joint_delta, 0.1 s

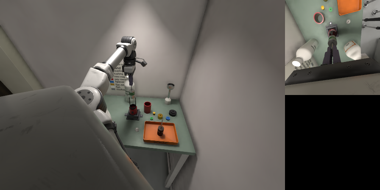R joints -92 112 79 62 75 109 74, 556 506 1193, -1 1 -100, -75 -66 0, 5. Torso joints 671. Base. Head 46 35. Camera 231 64 1480, 57 59 -57, 72 -69 0

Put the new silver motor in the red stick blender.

R499498500503500498499495
